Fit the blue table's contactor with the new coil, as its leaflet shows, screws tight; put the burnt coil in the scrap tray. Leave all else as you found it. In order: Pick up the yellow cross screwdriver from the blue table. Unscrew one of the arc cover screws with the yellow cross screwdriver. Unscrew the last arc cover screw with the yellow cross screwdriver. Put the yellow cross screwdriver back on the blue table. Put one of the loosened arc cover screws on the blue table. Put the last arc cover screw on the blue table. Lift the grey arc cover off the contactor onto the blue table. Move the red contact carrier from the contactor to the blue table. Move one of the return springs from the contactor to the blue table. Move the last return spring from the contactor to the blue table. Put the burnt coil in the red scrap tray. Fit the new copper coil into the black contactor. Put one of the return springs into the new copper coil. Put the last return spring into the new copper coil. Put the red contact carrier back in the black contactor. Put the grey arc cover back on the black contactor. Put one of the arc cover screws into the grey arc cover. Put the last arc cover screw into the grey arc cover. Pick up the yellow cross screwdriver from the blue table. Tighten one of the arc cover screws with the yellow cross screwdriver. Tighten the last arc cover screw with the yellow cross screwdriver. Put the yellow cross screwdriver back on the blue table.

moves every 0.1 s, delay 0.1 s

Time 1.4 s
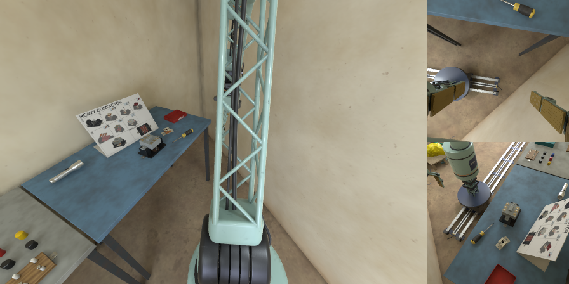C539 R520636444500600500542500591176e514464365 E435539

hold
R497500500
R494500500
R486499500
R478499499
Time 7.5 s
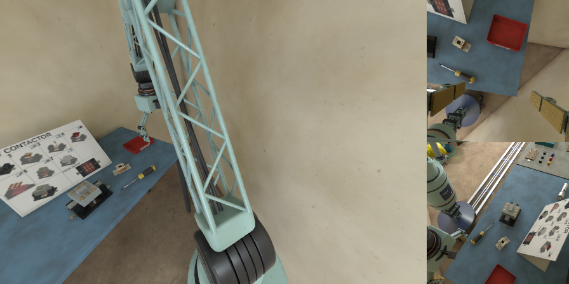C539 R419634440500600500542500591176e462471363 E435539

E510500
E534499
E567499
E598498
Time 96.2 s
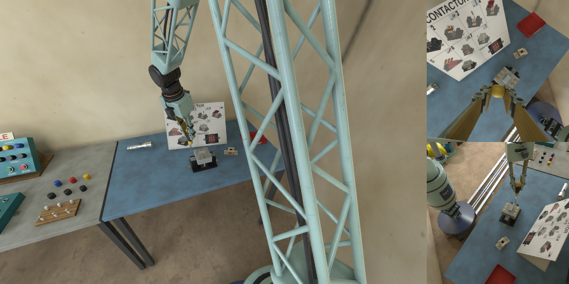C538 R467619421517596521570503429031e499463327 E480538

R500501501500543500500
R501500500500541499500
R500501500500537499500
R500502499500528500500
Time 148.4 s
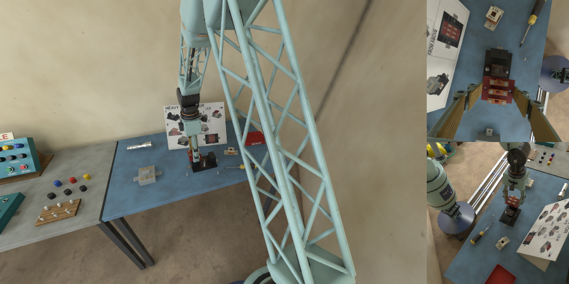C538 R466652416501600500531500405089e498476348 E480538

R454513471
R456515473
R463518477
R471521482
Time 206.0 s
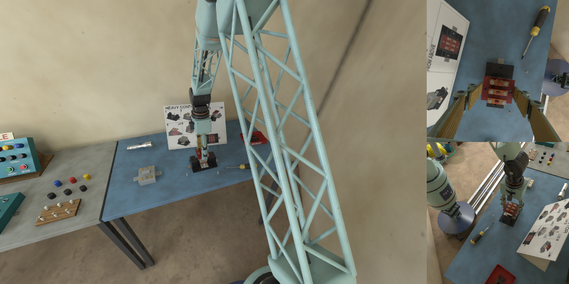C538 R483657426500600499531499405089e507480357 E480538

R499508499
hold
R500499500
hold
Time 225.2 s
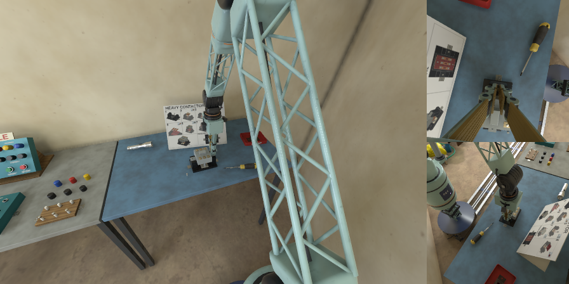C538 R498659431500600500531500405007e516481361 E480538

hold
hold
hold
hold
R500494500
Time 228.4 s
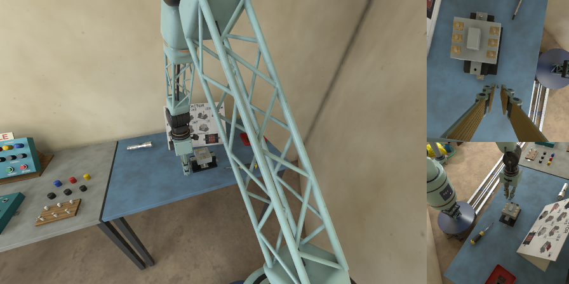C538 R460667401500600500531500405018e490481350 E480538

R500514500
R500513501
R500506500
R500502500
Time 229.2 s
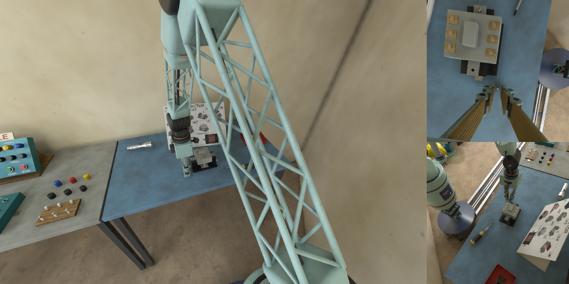C538 R460672401500600500531500405018e488484353 E480538

R500500500
hold
hold
hold
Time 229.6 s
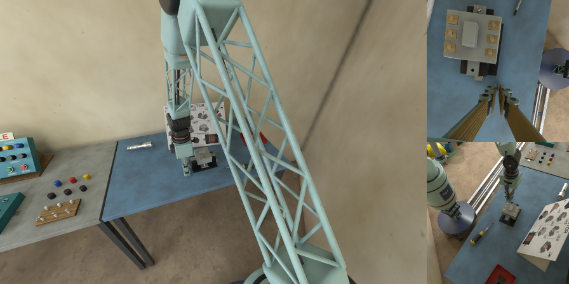C538 R460672401500600500531500405007e488484353 E480538

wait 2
R500495500
R500489500
R501480503
R502474507
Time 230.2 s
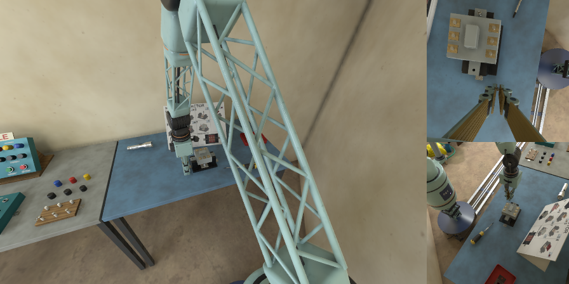C538 R461667402500600500531500405007e490481350 E480538

R505469512
R506468518
R508469524
R509473529
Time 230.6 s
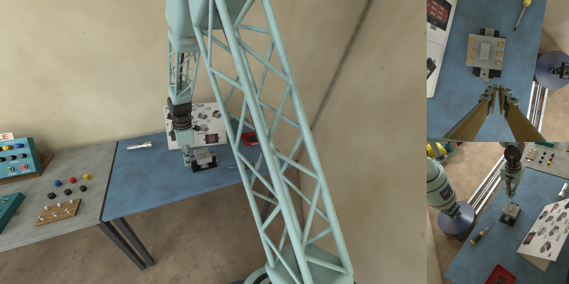C538 R463653409500600500531500405007e496475346 E480538

R510481528
R509491524
R506505517
R504514511
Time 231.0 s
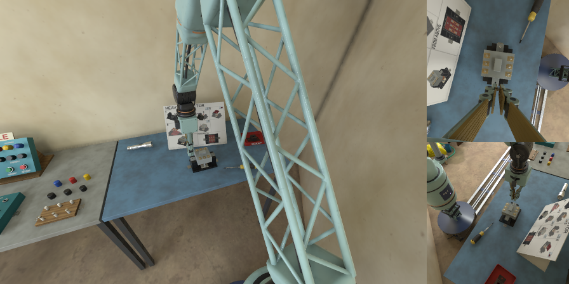C538 R467650420500600499531499405007e500476349 E480538

R501516506
R500512502
R500507500
hold
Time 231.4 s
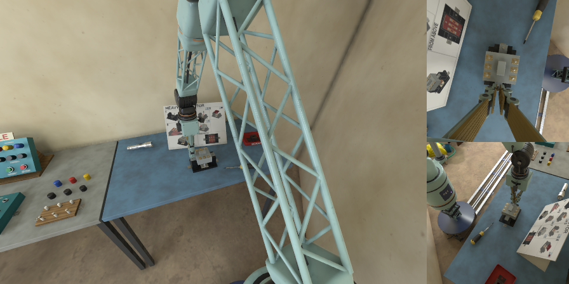C538 R467654421500600500531500405007e499479352 E480538

hold
R500502500
R500505500
R500507500
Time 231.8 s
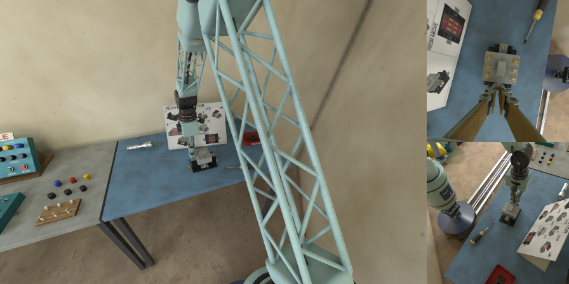C538 R467655421500600500531500405007e498479353 E480538

R500507500
R500507500
R500506500
R500504500
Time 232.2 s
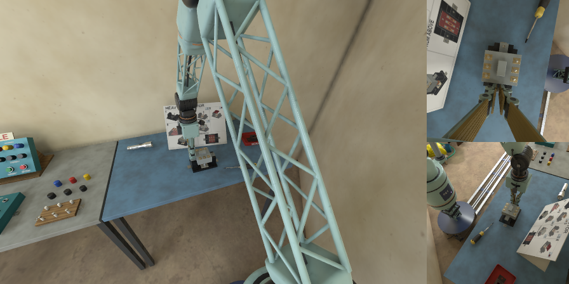C538 R467658421500600500531500405007e498481354 E480538

R500503500
hold
R500501500
hold
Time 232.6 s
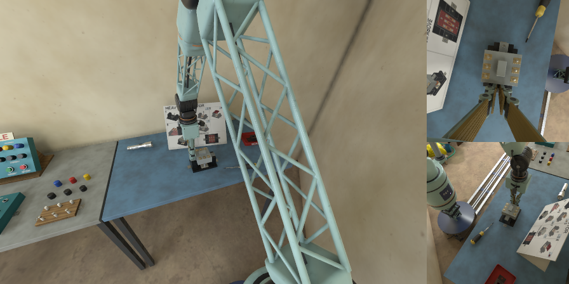C538 R468659421500600500531500405007e498481355 E480538

hold
R500501500500500500510
R500501500500500500505
hold
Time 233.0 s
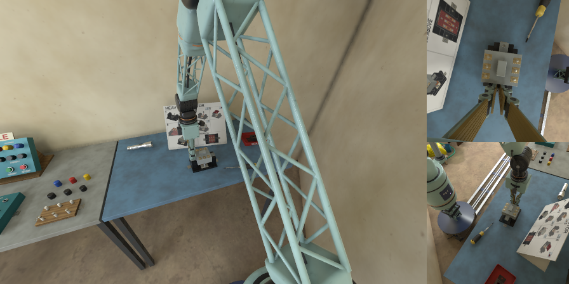C538 R468659421500600500531500405017e498481355 E480538

hold
hold
hold
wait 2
R500495500
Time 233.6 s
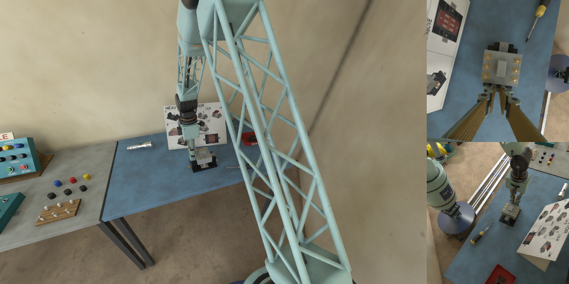C538 R468659421500600500531500405012e498481355 E480538

R500488500
R502479500500500501500
R504474500500500502540
R513474499499501505540
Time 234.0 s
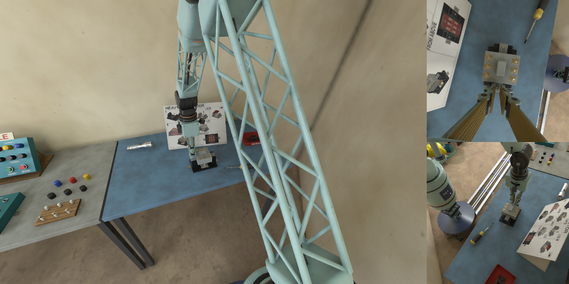C538 R468652421499600500531501405012e501477350 E480538

R522479499499502508540
R533487500499503513539
R539493499498504516500
R542498499497504517500
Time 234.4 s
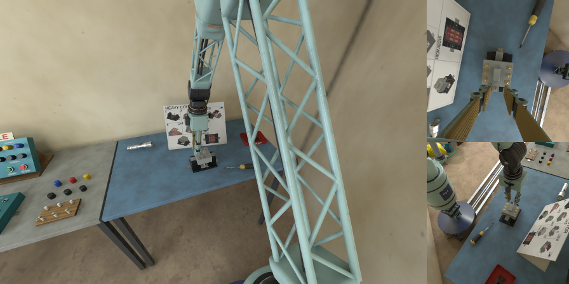C538 R479644420485599500528504404052e517470347 E480538

R541502499497503517500
R541503499497503517500
R541503499497504516500
R540503499497503516500
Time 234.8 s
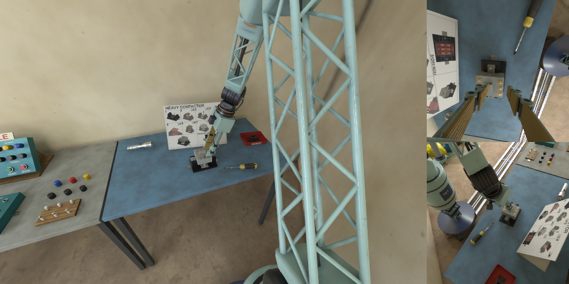C538 R497645419460592498521507403056e538472352 E480538

R540502499497503516500
R541503499497503516500
R541503498496503517500
R541504499496503517500
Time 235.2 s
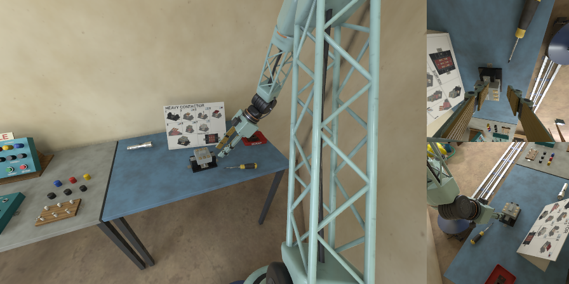C538 R515646419439580498514509401056e560479360 E480538

R544504499496502518500
R546504498495502519500
R549505498494502519500
R550506497495502520500
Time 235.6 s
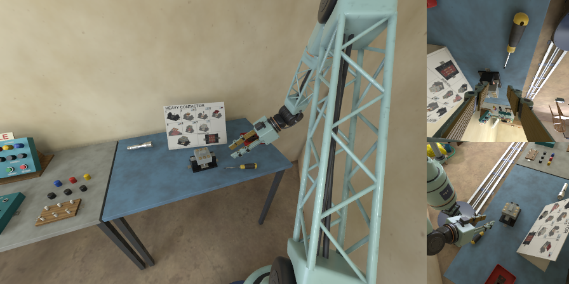C538 R537647418418558497507505400056e586494369 E480538

R548510497495502520500
R540517498495501517500
R528523498496500513500
R515529498497500508500
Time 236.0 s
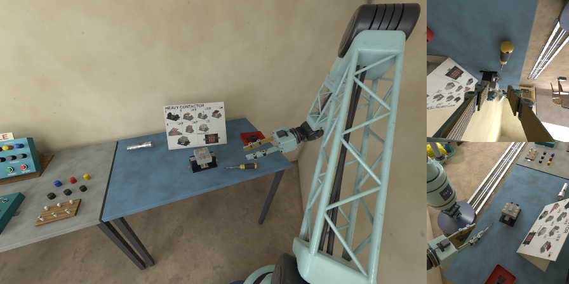C538 R554652417407538497504502400056e609516377 E480538

R507531499498500504500
R501525499
R500516499
hold
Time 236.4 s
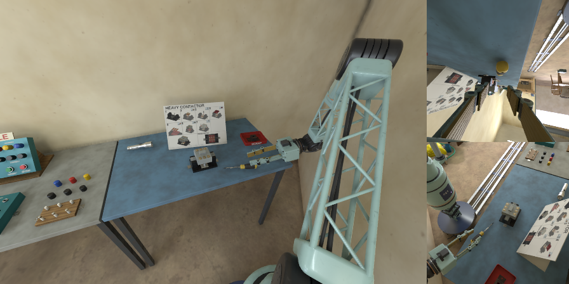C538 R557663417405531496504500400056e614528382 E480538

R500502500
R500500500
hold
hold
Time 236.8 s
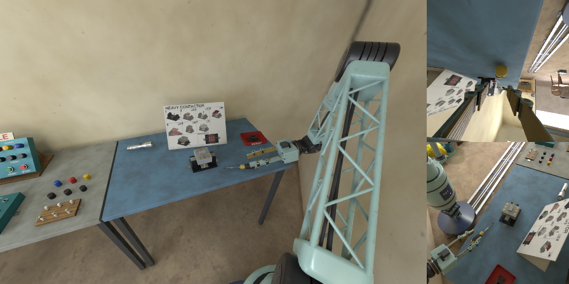C538 R557664417405532496504500400056e614527382 E480538

hold
hold
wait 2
R500503500
R500508500
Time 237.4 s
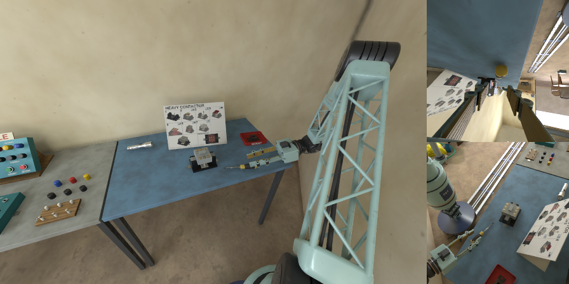C538 R557664417406533496504500400056e614527382 E480538

R500514499
R500519499500499500500
R501520499
R500518499
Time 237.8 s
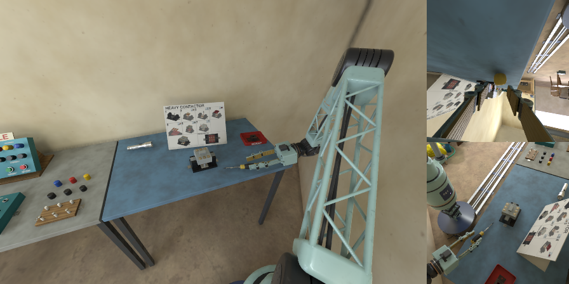C538 R557672416405532495505500400056e616534385 E480538

R500512499
R500506501
hold
hold
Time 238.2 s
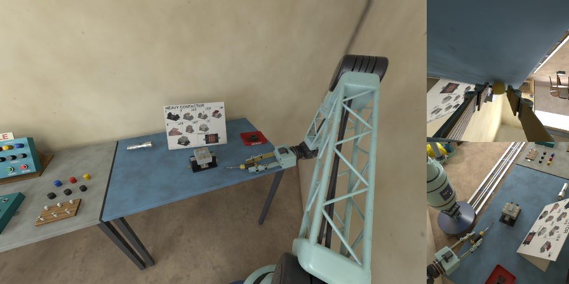C538 R557675416405532495505500400056e617537386 E480538

hold
R500500500500500500460
R500500500500500500460
R500500500500500500460
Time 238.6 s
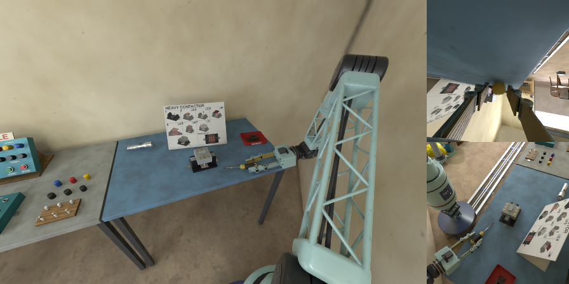C538 R557675416406532495505500400049e616537386 E480538

R500500499500500500460
R500500500500500500465
hold
R500500500
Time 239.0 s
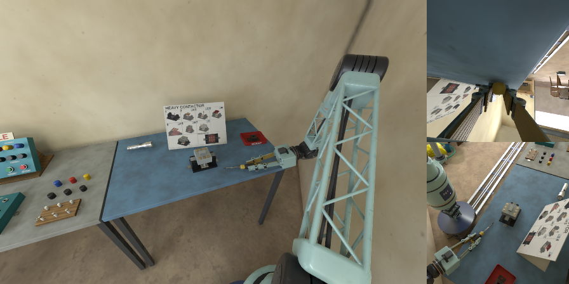C538 R557675416406532495505500400032e617537386 E480538

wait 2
R500495500
R499489500502499499500
R496482501508496498500
R492478502515493497500
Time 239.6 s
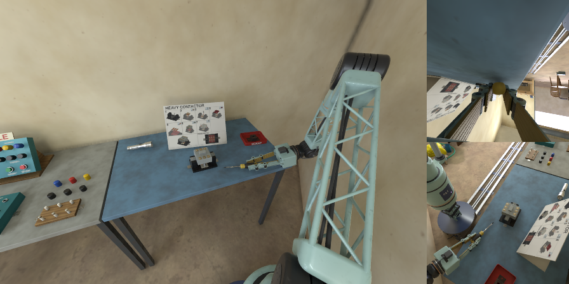C538 R557672416406533495506503400032e614532384 E480538

R488479503522489495500
R485481504527486494500
R484483505529484494500
R484483504529483494500
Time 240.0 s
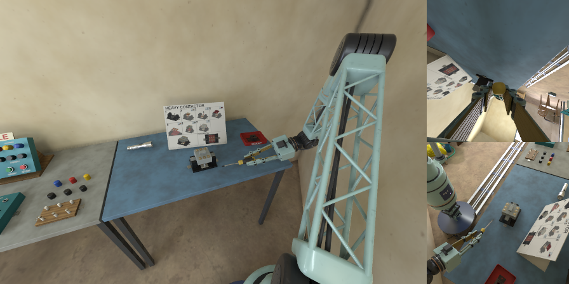C538 R551663418410543493525536410032e604517381 E480538

R484483504529483494500
R484483505528482495500
R484483505527480495500
R484483504527479495500
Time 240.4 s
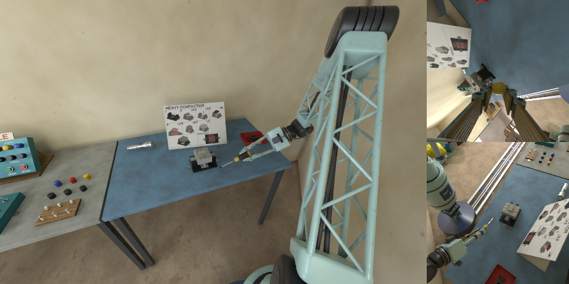C538 R543655420418556490553568450032e591504376 E480538

R484482504526478495500
R484482505525478495500
R484483505524477495500
R484483504524476496500
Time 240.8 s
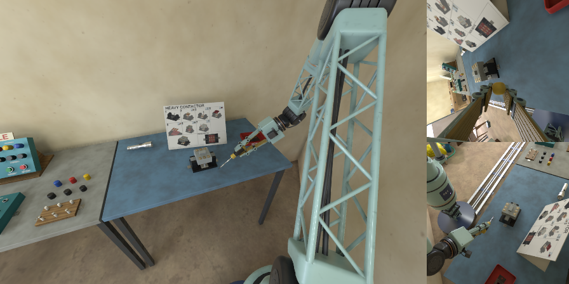C538 R537648422426566488567574494032e578492371 E480538

R484483505523475496500
R484483505522474496500
R484483504521473496500
R484483504520473497500
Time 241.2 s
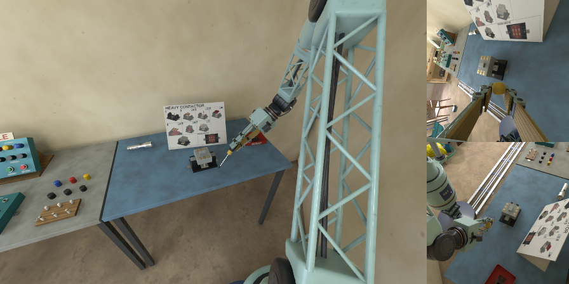C538 R530641424436576485563562546032e566483365 E480538

R484483504519472497500
R484483505518471497500
R484483505517471497500
R484483505516470498500
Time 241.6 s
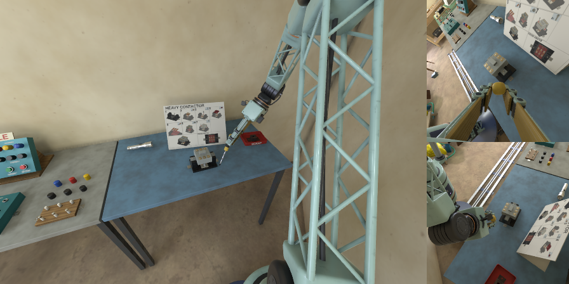C538 R523633426448584482537540584032e555477359 E480538

R483483504515470498500
R483484505514469498500
R484483505513468498500
R485483505511468498500
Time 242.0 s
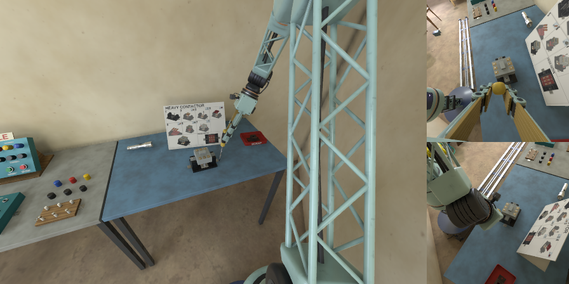C538 R516626428461590480492518598032e545473355 E480538

R484483504510468499500
R483483504509468499500
R483483504508467499500
R484484504506466499500
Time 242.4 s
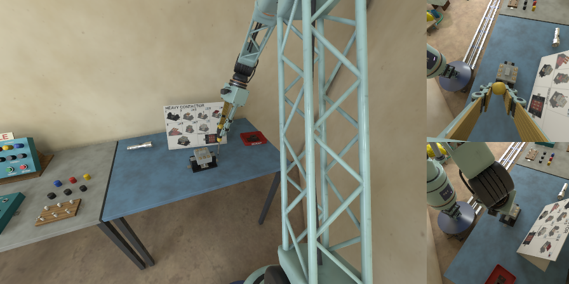C538 R509618430474594478446505584032e535472352 E480538

R485484505505466500500
R484486505504468500500
R486491504503472500500
R489499503502476500500
